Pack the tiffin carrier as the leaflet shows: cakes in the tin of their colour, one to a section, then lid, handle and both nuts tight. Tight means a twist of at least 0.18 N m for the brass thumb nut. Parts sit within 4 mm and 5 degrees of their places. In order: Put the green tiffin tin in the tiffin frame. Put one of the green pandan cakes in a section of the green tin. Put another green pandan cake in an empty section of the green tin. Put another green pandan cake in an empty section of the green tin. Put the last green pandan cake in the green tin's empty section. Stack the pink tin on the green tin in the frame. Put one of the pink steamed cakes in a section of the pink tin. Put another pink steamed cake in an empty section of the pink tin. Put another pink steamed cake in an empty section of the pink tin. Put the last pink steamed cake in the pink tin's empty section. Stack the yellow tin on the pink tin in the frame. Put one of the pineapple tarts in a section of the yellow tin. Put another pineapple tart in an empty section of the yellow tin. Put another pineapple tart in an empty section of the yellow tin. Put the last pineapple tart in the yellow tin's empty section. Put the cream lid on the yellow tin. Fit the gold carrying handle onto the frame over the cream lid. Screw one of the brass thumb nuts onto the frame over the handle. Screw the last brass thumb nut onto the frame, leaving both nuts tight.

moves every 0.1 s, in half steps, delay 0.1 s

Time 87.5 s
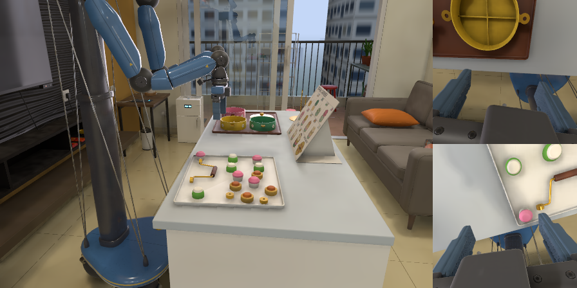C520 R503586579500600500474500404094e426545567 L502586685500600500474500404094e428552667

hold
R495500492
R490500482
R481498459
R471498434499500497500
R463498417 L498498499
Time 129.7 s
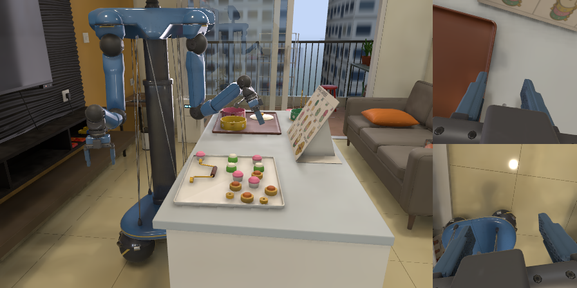C520 R371640577501600495402500483094e368605656 L557616650540590482486486402051e474607690

L462502393496524507500
L462502393497522508500
L462504393499522509500
L461504394499522509500
L461502394501522510500
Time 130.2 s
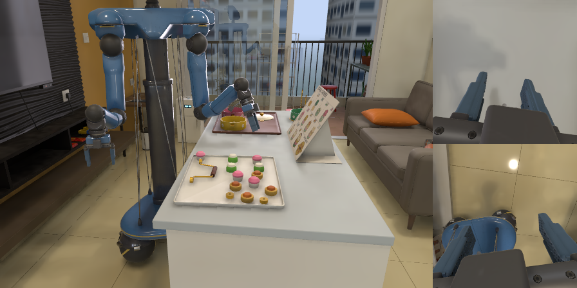C520 R371640577501600495401500483094e368605656 L546616621529592474467484407051e481606683

L460502396504522509500
L460504396506522509500
L460504396508522510500
L461502397510522511500
L461502397511522509500
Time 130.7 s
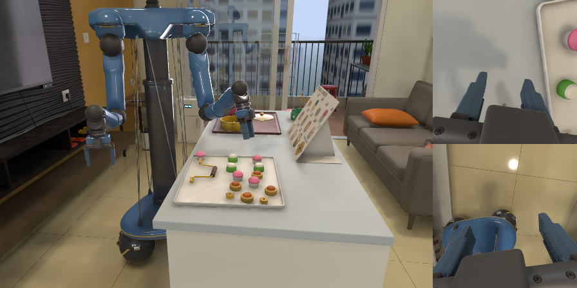C520 R371640577501600495401500483094e368605656 L535617593516596476450487414051e489602666

L460502399512522508500
L459502400512522508500
L460500399510522506500
L462500400511520505500
L462502400511520505500
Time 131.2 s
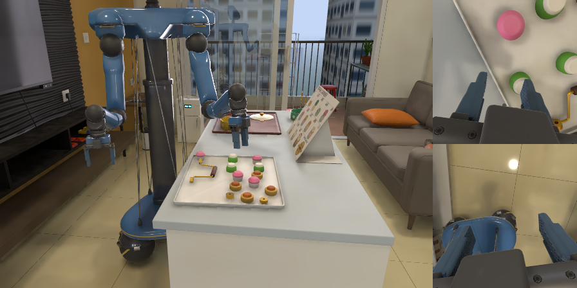C520 R371640577501600495401500483094e368605656 L523618566506599485434493425051e493592643

L461502401511522505500
L464500408511520505500
L469498418511516505500
L478498441511512505500
L488500466512508503500
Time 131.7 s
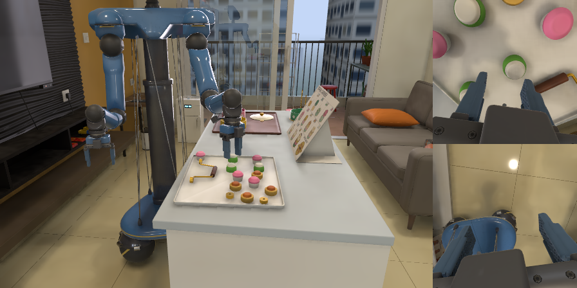C520 R371640577501600495401500483094e368605656 L514619544501600497423499436051e493573622

L494500487
hold
L500498500
hold
L500500500
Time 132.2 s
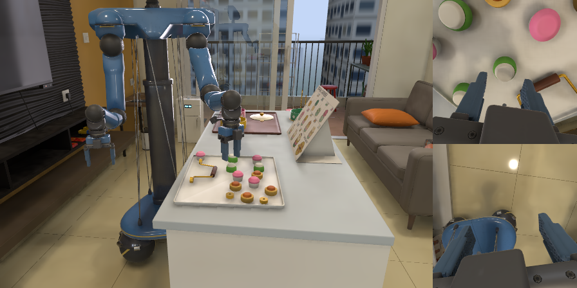C520 R371640577501600495402500483094e368605656 L513619542500600500422500437051e493570619

L500508500
L502520501
L503534499
L503542499500500500497
L503536499
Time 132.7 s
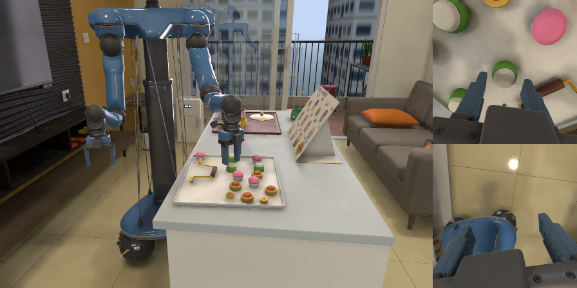C520 R371640577501600495401500483094e368605656 L513625542500600500422500437051e493570619

L502524501
L500512500
hold
L500498500500500500497
hold
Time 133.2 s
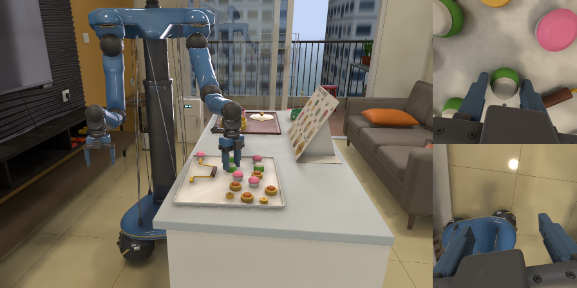C520 R371640577501600495401500483094e368605656 L514629542500600500422500437045e493570619

L500498500500500500497
hold
L500500500499500502497
hold
L499500502500500500497
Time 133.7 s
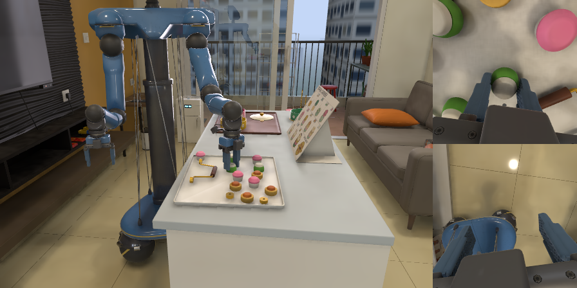C520 R371640577501600495401500483094e368605656 L514629542500600500422499437039e493570619

hold
L500498500
L500498500500500500497
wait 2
L500486500500500500497
L502470501
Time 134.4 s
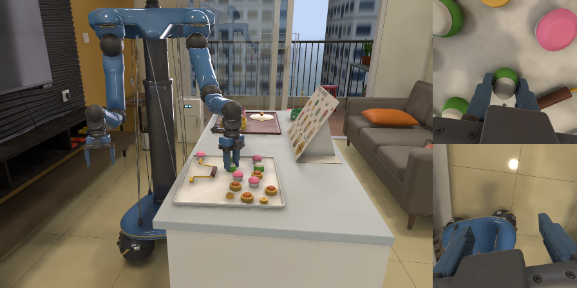C520 R371640577501600495401500483094e368605656 L514629542500600500422500437035e493570619

L506448506499500497500
L514432516497500493500
L536448544496500491500
L557474570496500491497
L568490584496500491500
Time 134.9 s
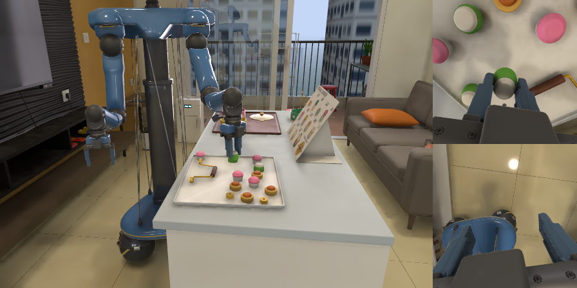C520 R370640577501600495402500483094e368605656 L519616548505600497422502437033e495577626

L571492586495498490500
L569492585495498490500
L569492585495500490500
L569492585493500488500
L569492585493498488500
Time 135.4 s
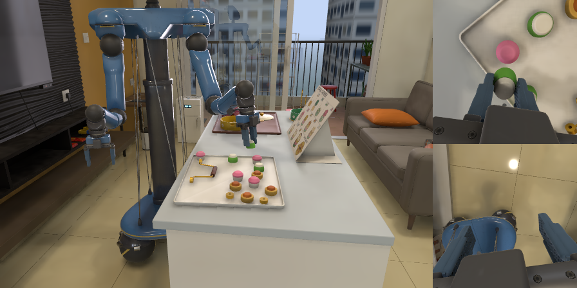C520 R371640577501600495401500483094e368605656 L539613570514599491423505436032e499590643

L569492585496498488500
L569492585498498489500
L569492585499498490500
L568492584500500493500
L567492585500500493500
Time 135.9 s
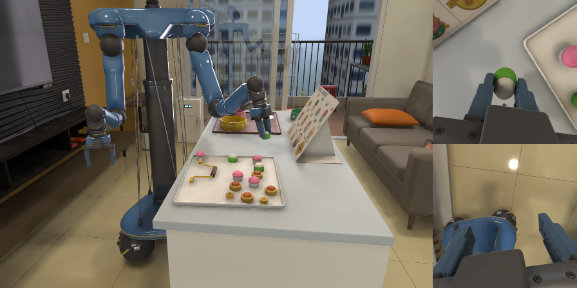C520 R371640577501600495401500483094e368605656 L558611593524596487425510435032e502595656

L567492585500498493500
L567490585498498492500
L568490584498500492500
L568490584498500492500
L566490583496498491500
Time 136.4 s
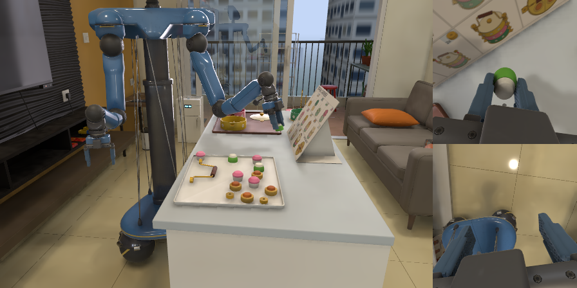C520 R371640577501600495401500483094e368605656 L577608616530594485425514435032e507597666

L562492578496498491500
L556492569498498492500
L540494549499500494500
L524496530
L510496514
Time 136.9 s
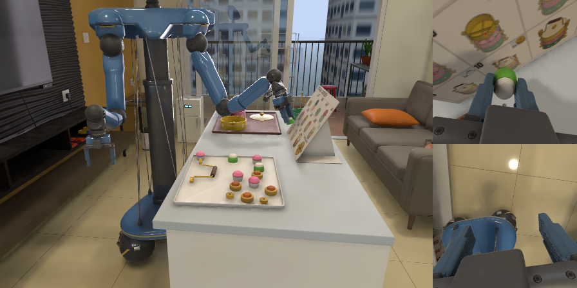C520 R371639577501600495401500483094e368605656 L592607634536592483427516434032e511597672

hold
hold
hold
L500500500 B496501500
B487504500
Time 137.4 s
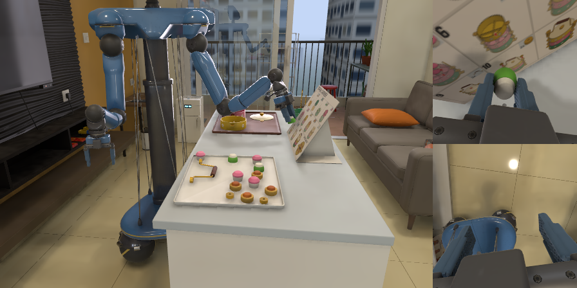C520 R371640577501600495402500483094e368605656 L593606635536592483427517434032e511597673

L499500502498500499500 B473509500
L500498507 B460513500
B451515500
B447516500
B446517500
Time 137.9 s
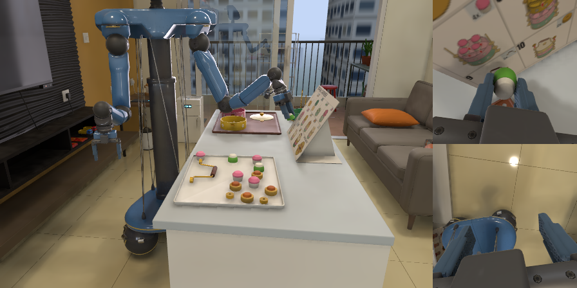C520 R374639601501600495402500483094e371605679 L596606658537591482427517434032e514597696

B450516500
B457513500
B468510500
B481506500
L499500494
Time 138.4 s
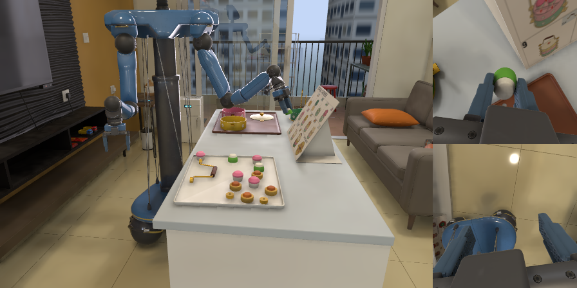C520 R377639623501600494402500483094e374605701 L599606680537591482427516434032e517597717

hold
hold
hold
hold
hold
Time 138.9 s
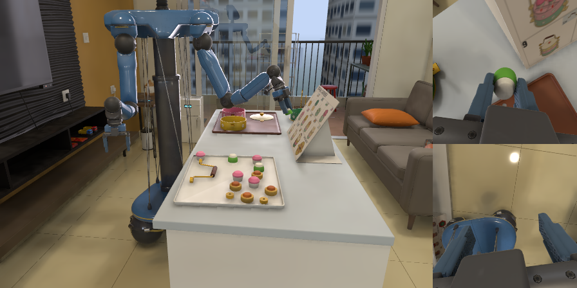C520 R376640621501600495401500483094e374605700 L598606679537591483427517434032e517597717

hold
hold
hold
hold
L502488504499500497500
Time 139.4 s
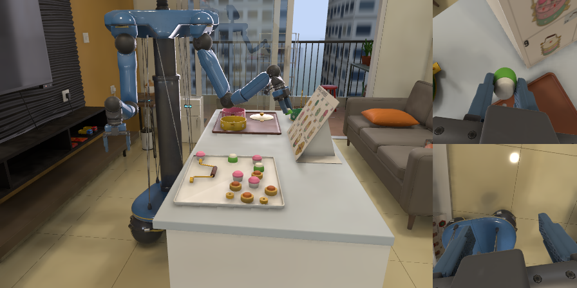C520 R376640622501600495402500483094e374605700 L598606679537591483427517434032e517597717

L504478509498500496500
L512474529498500499500
L522478552503502502500
L530484572505502503500
L538490586504502505500
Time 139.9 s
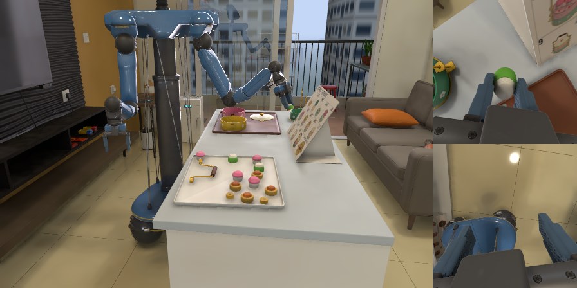C520 R376640622501600495402500483094e374605700 L603601689537591483426518435032e521596720

L541492592505500503500
L540492594508500503500
L541490592510502504500
L544490590510502504500
L555492581511500509500
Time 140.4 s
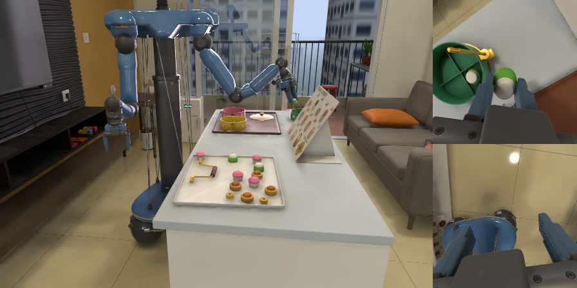C520 R376640622501600495402500483094e374605700 L615599714533594489425519437032e532590728

L566492568512500515500
L576492548510500521500
L580494530508500524500
L571510519508500521500
L558530513507500519500
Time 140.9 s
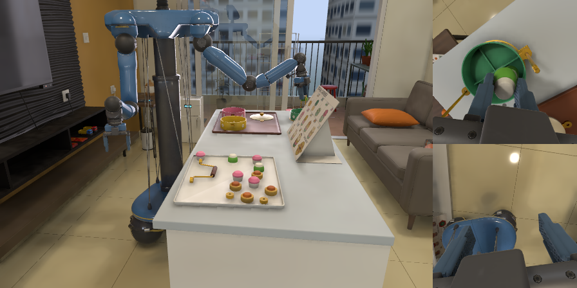C520 R377639622501600495402500483094e374605700 L635599727514599497422510439032e553570731

L541548507505500518500
L518562502503500514500
L501566498501500510500
L498548496500500507500
L498524496500500504500
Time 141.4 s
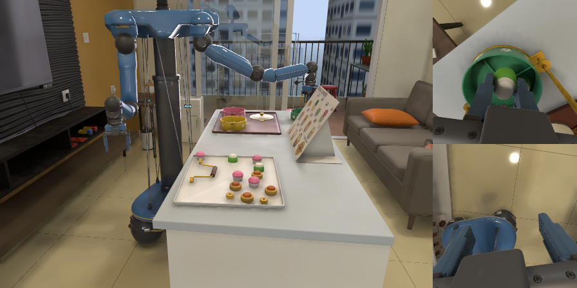C520 R376640622501600495402500483094e374605700 L640613728501600500421501439032e560559731

L499508497501500503500
hold
L500500500
hold
hold
L498506499
